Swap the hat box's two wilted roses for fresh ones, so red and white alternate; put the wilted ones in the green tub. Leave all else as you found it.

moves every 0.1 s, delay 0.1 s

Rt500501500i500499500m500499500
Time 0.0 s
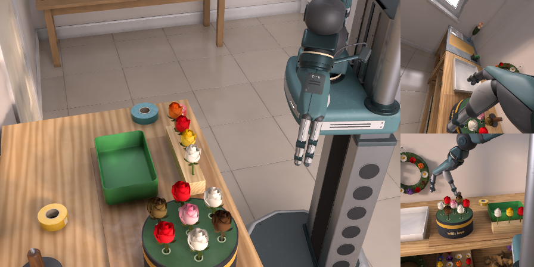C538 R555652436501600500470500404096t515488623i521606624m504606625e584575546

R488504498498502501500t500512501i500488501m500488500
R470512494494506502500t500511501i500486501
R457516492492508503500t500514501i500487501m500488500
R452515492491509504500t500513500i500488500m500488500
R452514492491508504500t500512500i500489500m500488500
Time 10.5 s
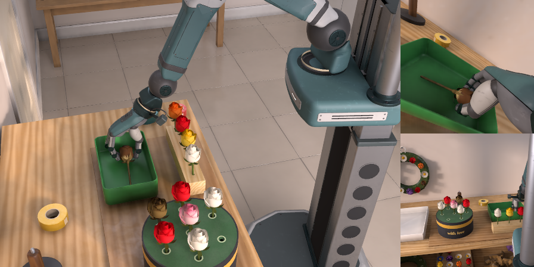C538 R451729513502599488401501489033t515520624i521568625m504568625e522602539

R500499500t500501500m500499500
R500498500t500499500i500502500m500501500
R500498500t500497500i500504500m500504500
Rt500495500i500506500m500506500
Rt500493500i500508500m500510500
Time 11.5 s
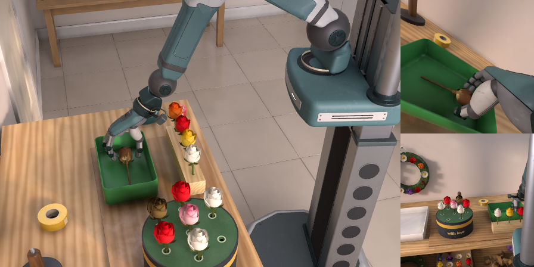C538 R450727513502599488401501489051t515514625i521579626m504580625e523601539

R506458501500499501500
R515454503500498502500
R525456504501497504500
R534460506501496506500
R541464507501495507500
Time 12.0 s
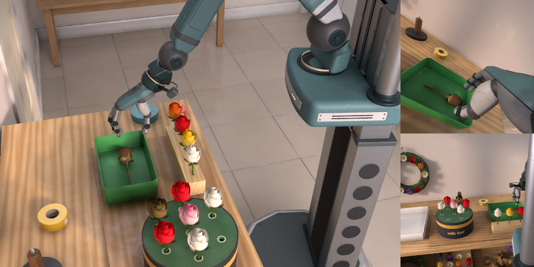C538 R460704515496599488401494485051t515514624i521579626m504579625e540583544

R544467507502494507500
R546470507502494508500
R547473507502494508500
R536481505501495506500
R516492502
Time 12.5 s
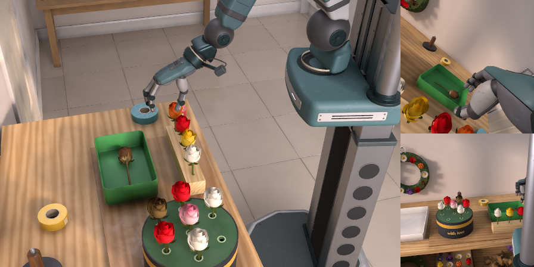C538 R483689519483598490405481474051t515514624i521579626m504579625e566571550

R502499500
hold
hold
hold
Re495497498
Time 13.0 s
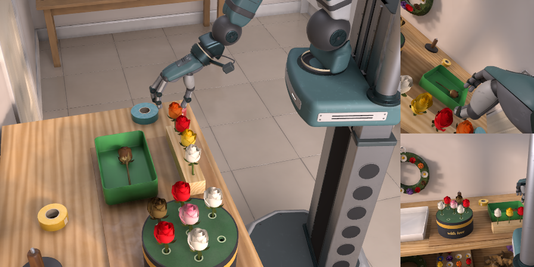C538 R484688518483598490405481474051t515514624i521579626m504579625e567570551

R499501500e492495497
Re489493496
R500501500e488493496
Re487492495
Re485491495
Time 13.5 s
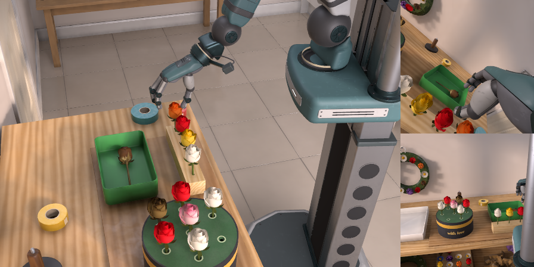C538 R483689518483598490405481474051t515514624i521579626m504579625e563568549

Re485491495
Re485490495
Re485490495
Re484490495
Re484490495
Re484490495
Re484490495
Re484490495
Re484490495
Re484490495
Re484490495
Re484490495
Re484490494
Re484490495
Re484490495
Re484490495
Re484490495
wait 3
R500501500e494497498
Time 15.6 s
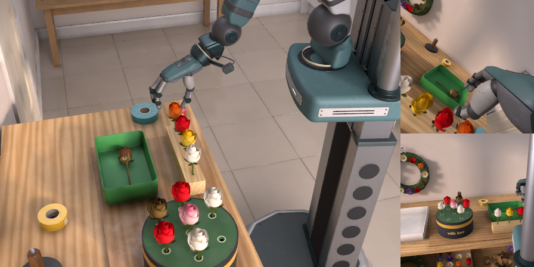C538 R483689518483598490405481474051t515514624i521579626m504579625e563568549

Re490495497
Re489493496
Re486492495
Re485491495
Re485491495
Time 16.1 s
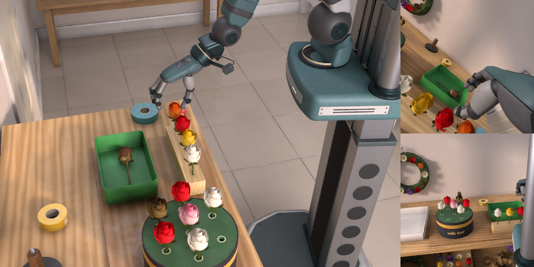C538 R483689518483598490405481474051t515514624i521579626m504579625e561567549

Re485491495
Re485491495
Re485491495
Re485491495
Re485491495
Re485491495
Re485491495
Re485491495
Re485491495
Re485491495
Re485491495
Re485491495
Re485491495
Re485491495
Re485491495
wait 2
R500501500e495497498
Re490495497
Re488494496
Re487493496
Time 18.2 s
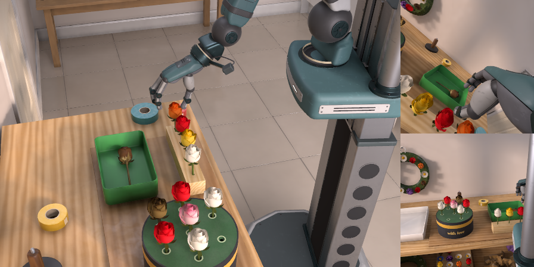C538 R483689518483598490405481474051t515514624i521579626m504579625e559566548

Re485492495
Re485492495
Re485491495
Re485491495
Re484491495
Re484491495
Re484492495
Re484492495
Re484492495
Re484492495
Re484492495
Re484492495
Re484492495
Re484492495
Re484492495
Re484492495
Re484492495
R501500500
R513495502501498503500
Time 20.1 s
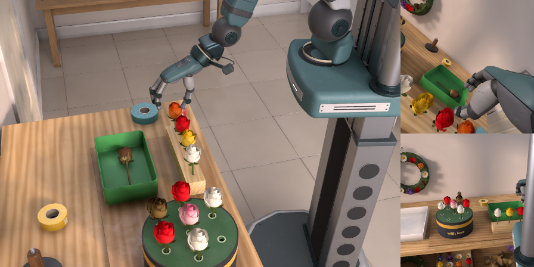C538 R483689518483598490405481474051t515514624i521579626m504579625e559566548

R517493503501497504500
R511495502
hold
hold
hold
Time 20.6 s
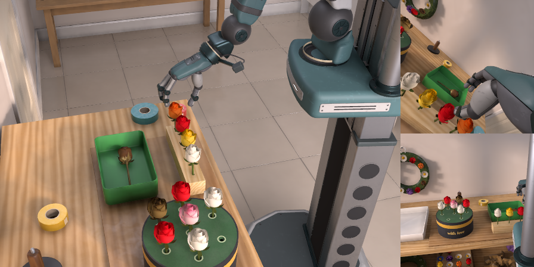C538 R488688519480597491407478471051t515514624i521579626m504579625e563565549

hold
hold
hold
hold
hold
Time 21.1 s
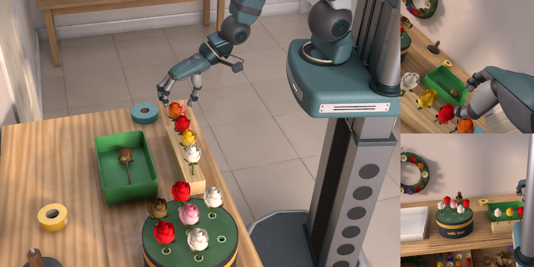C538 R488688519480597491407478471051t515514624i521579626m504579625e563565549

R500501500501499500500
R502507499505495498500
R504514499510491497500
R505518498512489496500
R504518498512489496500
R502519499509492497500
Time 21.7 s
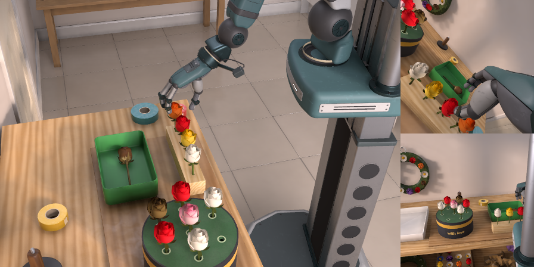C538 R490694519485599502411487457051t515514624i521579626m504579625e558567547

R501521501505495498500
R498522501
R497521502500500500500
R498513501
hold
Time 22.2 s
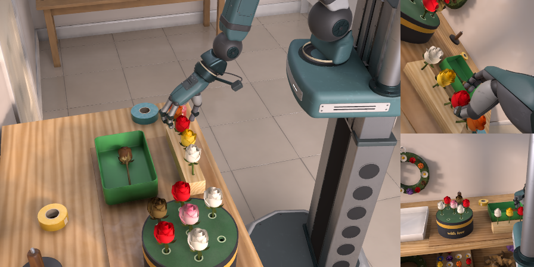C538 R489705520487599508413493451051t515514624i521579626m504579625e548572543

hold
Rt500505500i500495500m500495500
R500500501500500500500
Rt500505500i500494500m500495500
Rt500504500i500494500m500495500
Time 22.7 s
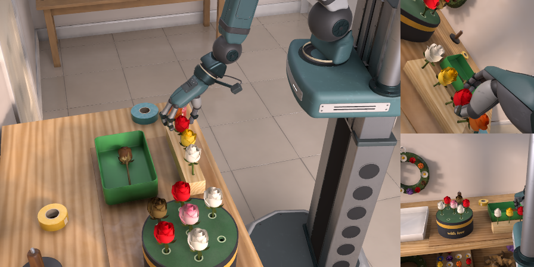C538 R489705520487599508413493451043t515518624i521575626m504575625e548572543

Rt500504500i500494500m500495500
Rt500499500i500498500m500495500
Rm500495500
Rm500495500
Rt500502500i500497500m500499500
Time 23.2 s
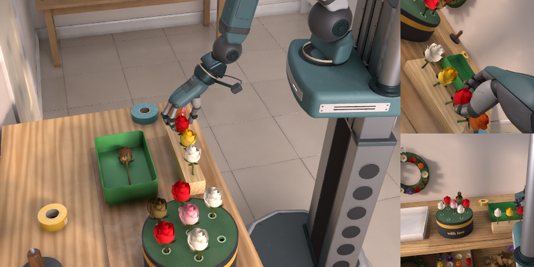C538 R489705520487599508413493451038t515517624i521571626m504568626e548572543

Rt500506499i500495499
hold
Rt500506499m500499499
Rm500498499
hold
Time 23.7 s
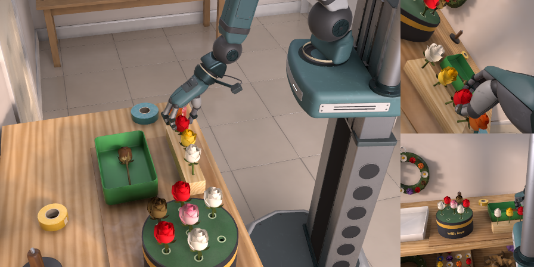C538 R489705520487599508413493451035t515519624i521569626m504568625e548572543

Rt501505500
R500498500
R500487500
R500475500
R501462500
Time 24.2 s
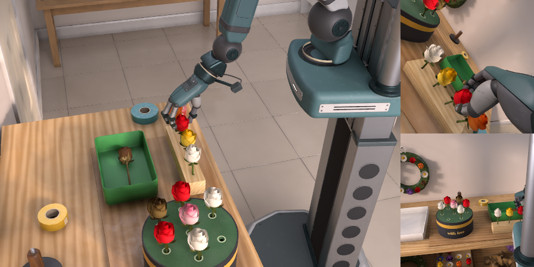C538 R489701520487599508413493451034t515520624i521569625m504568625e553569545

R501454498
R502450493500498500500
R503450487500496500500
R505453480500494500500
R507457473500493500500
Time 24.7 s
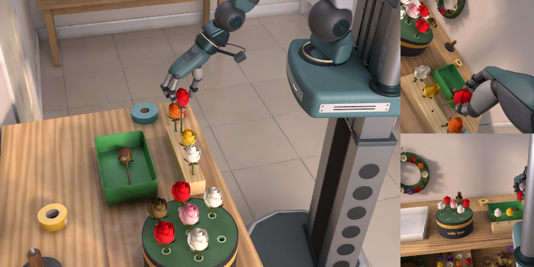C538 R490676516486599508415492447033t515520624i521569625m504568625e577561553

R510462466500491499500
R511466461500490499500
R512472457500489500500
R513476454499488500500
R514480451499488500500
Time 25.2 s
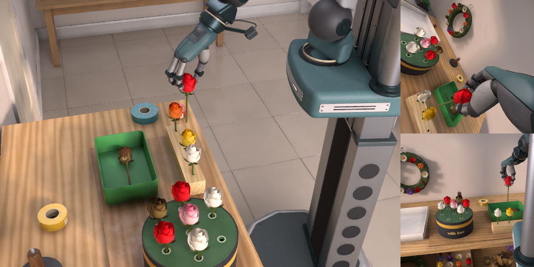C538 R495658497485599506426493433033t515521624i521569625m504567625e585561556

R515484450499488500500
R516488448500488500500
R516492448500489499500
R516496447499490499500
R516499447499490500500
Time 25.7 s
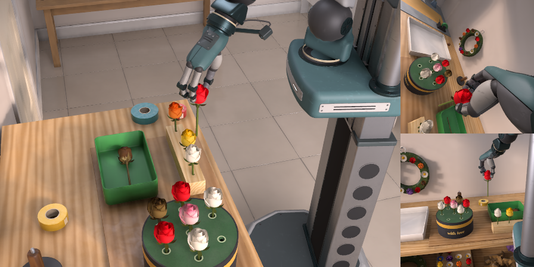C538 R502650470485599503442493419033t515521624i521569625m504567625e580561549

R516502447499490500500
R516506447499490500500
R516511448499491500500
R515516450499492500500
R515522452499492500500
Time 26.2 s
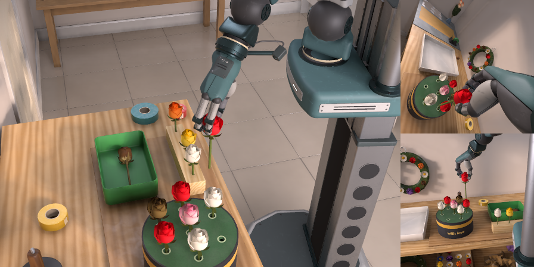C538 R510653443485599500457493410033t515521624i521569625m504567625e572565534

R514529456499493500500
R512537463499495500500
R509541472499496500500
R505535483
R502523493
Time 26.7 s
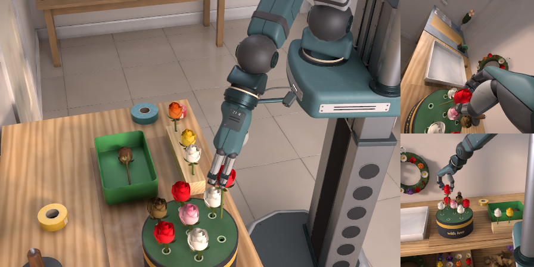C538 R515670424485599498467493406033t515521624i521569625m504567625e566574518

R502512499
R502506501
R500503500
hold
R500500500
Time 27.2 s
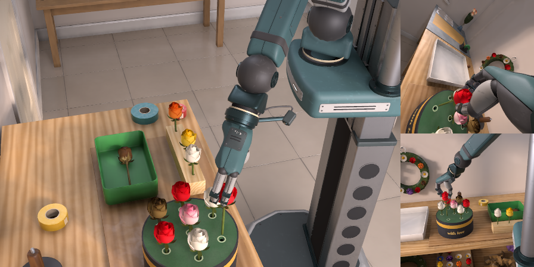C538 R515675423485599497467492406033t515521624i521569625m504567625e565575516

Rt499503499
hold
hold
R500506501502499500500
R501513501504498500500
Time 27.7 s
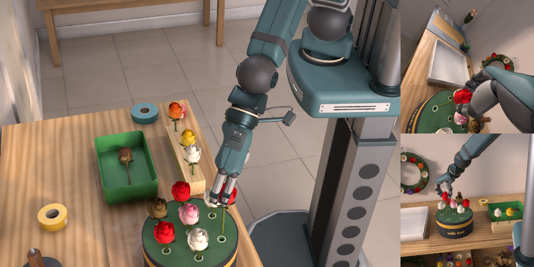C538 R516675423485599498467493406033t514521624i521569625m504567625e565575516

R500517500
R500519500
R500525501
R500529501
R500528500
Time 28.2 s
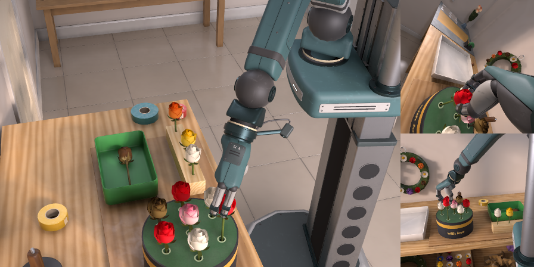C538 R516686423485599501468496405033t514521624i521569625m504567625e562580510

R500523500
R500513501t501503500
hold
hold
hold
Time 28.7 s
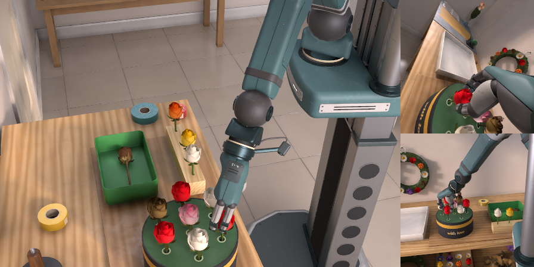C538 R516695423485599501468496405033t515520624i521569625m504567625e560583508

hold
R500499500
R500498500t500501500i500499500
Rt500499500i500501500m500501500
Rt500497500i500503500m500504500
Rt500495500i500506500m500506500
Rt500492500i500510500m500510500
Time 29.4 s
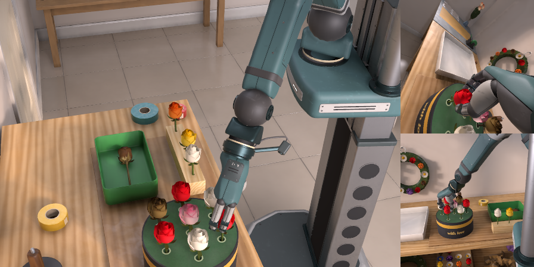C538 R516694423485599501468496405037t514518624i521571625m504570625e560582508

Rt501496500i500508500m500508500
Rm500506500
R501496500
R503482500500499500500t500501500
R502468501500500500500
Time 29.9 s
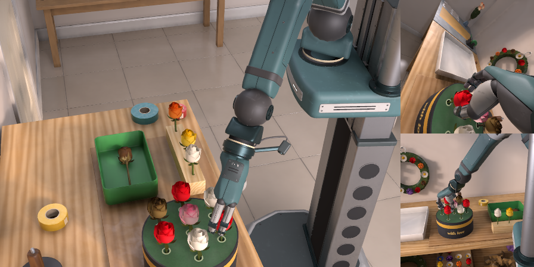C538 R516693423485599501469496405051t515514624i521579625m504579625e561581509

R491463503500504498500
R477465505500508496500
R466472507501511495500
R458479509500513494500
R454486510500514494500
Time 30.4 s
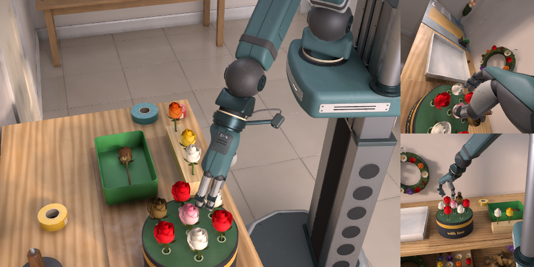C538 R506675425491600502457498410050t515514624i521580625m504580625e560577515

R453491510500515494500
R453499510500514494500
R457506510500513495500
R471510507499509497500
R486510505
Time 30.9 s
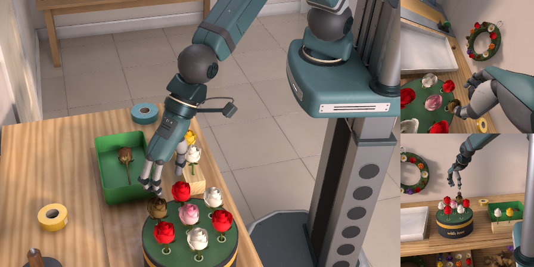C538 R483674430502600503435504424050t515514624i521580625m504580625e550583514

R495507503
R498505502500500500500
hold
R500500500
hold
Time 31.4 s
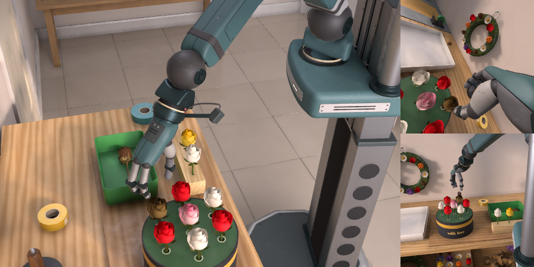C538 R481677431503600503434504425050t515514624i521580625m504580625e548584513

hold
R499515500
R498529499
R499532499
R500527500
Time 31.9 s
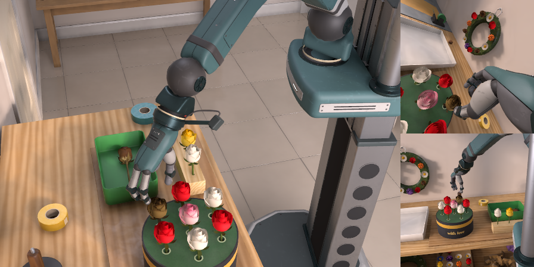C538 R481685431503600503434504425050t515514624i521580625m504580625e546588511

R501523501
R501520501
R500513501
hold
hold
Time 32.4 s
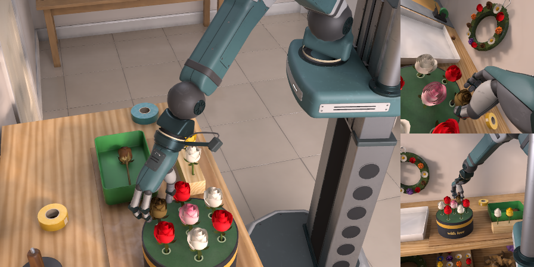C538 R481695431502600503434504425050t515514624i521580625m504580625e544591509

Rt500505500i500495500m500495500
hold
Rt500505500i500495500m500495500
Rt500504500i500495500m500495500
Rt500499500i500495500m500495500
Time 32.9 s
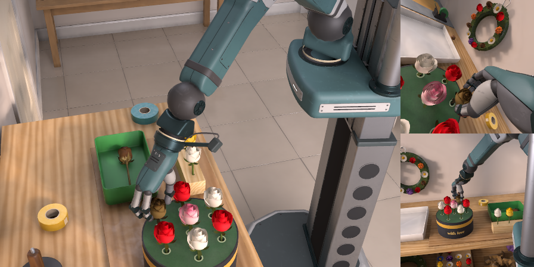C538 R481695431502600503434504425041t515519624i521574625m504574625e544591509

Ri500495500m500495500
Ri499500500m500495500
Ri500501500m500495500
Rt500503500i500498500m501500500
Rt500506499i500496499
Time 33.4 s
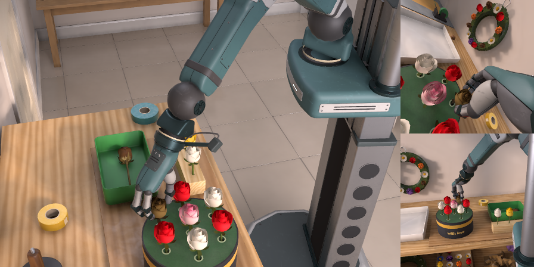C538 R481695431502600503434504425039t515516625i521572626m504568626e544591509

hold
Ri500497499m500498499
hold
hold
R500486500i500497500
R500470500
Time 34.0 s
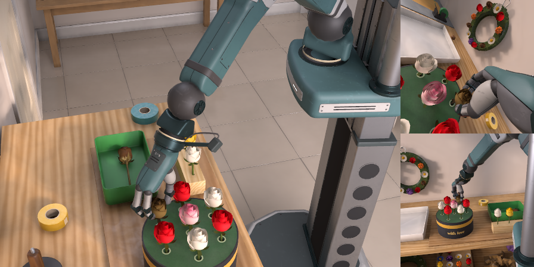C538 R481694431503600503434504425036t515518624i521569625m504569625e545590509

R500457502
R497453506500500500500
R489463522501501502500
R480477539501502503500
R476489548502503504500
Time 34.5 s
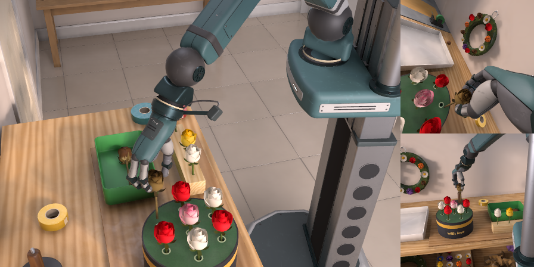C538 R478674438500600503433503426036t515518624i521569625m504569625e549581519

R475496551502503504500
R474500551502503505500
R474502551503503505500
R473504552503503504500
R473506552503504504500
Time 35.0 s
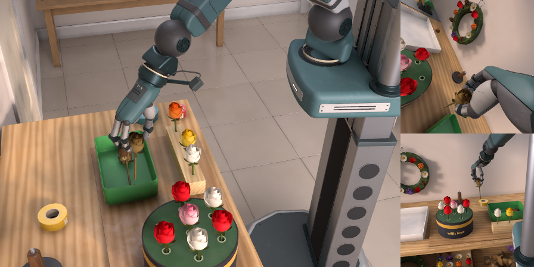C538 R465673464492599507429499430036t515518624i521569625m504569625e548576530

R474507551503504504500
R474509551504504504500
R474511551504504504500
R475514551504504504500
R475518550504504504500
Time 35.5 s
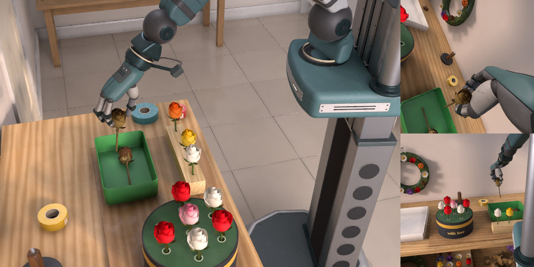C538 R451678491486598514424498435036t515518624i521569625m504569625e543576537

R477521545504503504500
R484519532503502503500
R492513517
R497508507
R499504503500501500500
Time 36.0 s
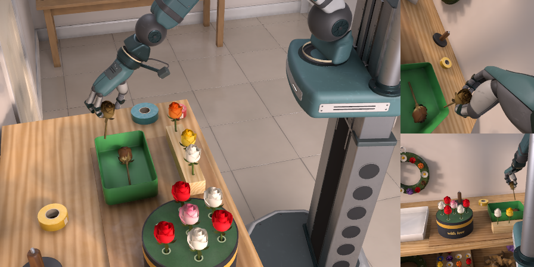C538 R443687508482596520421498438036t515518624i521569625m504569625e537579540

hold
hold
R500500500t501504500
hold
R500503500
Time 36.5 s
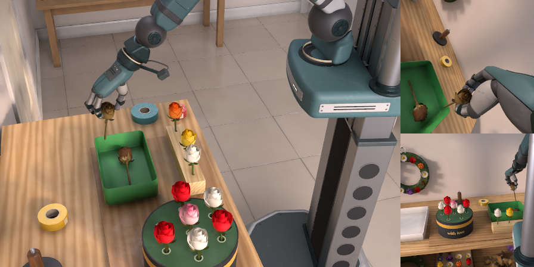C538 R443687508482596519421498439036t515518624i521569625m504569625e537580540

R500515500
R500528500
R499535499
R499534499
R500526500
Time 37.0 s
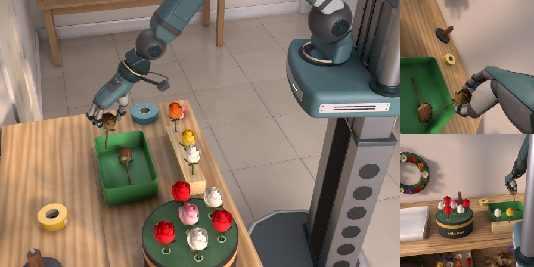C538 R443700508482596520421498439036t516518624i521569625m504569625e530586538

R502516499500499500500
R505510493501498499500
R509508486501497497500
R513513480502496496500
R516517478502495495500
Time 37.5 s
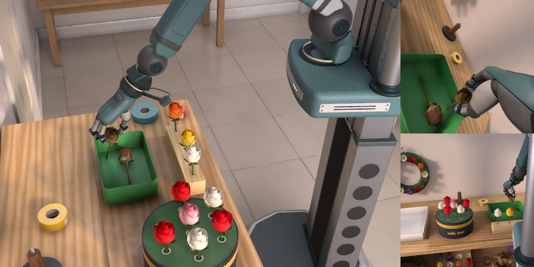C538 R445707504484597520423501436036t516518624i521569625m504569625e528590535

R517520480502495494500
R516522482502496494500
R515525485502496494500
R514527488502497495500
R512529491502498495500
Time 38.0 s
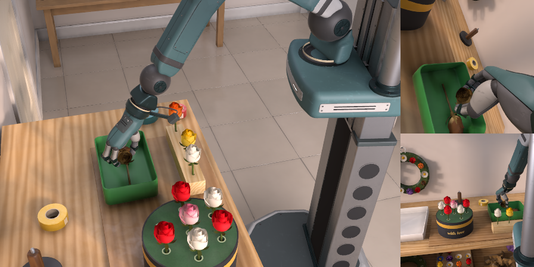C538 R454720495493597524429511431036t516518624i521569626m504568625e525596528

R510529494502498495500
R506519497502499497500
hold
hold
R501500500500500500500t499504499i500496499
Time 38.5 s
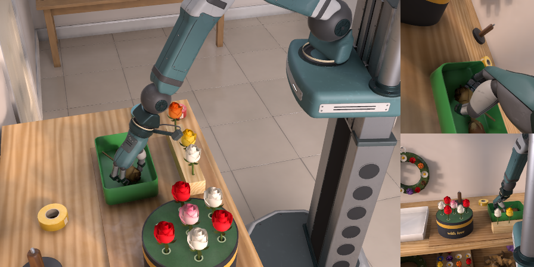C538 R457729493497597526431517430035t516519624i521569626m504568625e522602525

hold
R500499500t500502500i500498500
Rt501500500i500501500
R500499500t501498500i500503500m500502500
R500499500t501496500i500504500m500505500
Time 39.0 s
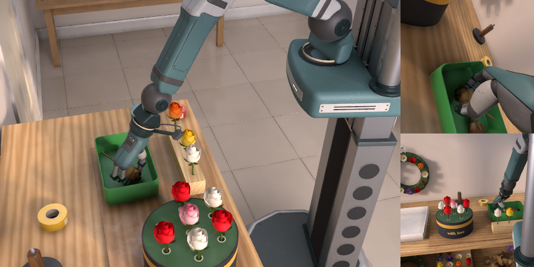C538 R457729493497597526431517430036t516518624i521570626m504568625e522601525

Rt500493500i500510500m500510500
Rt500496500i500508500m500509500
Rt499499500
R500499500
R500487500m500501501
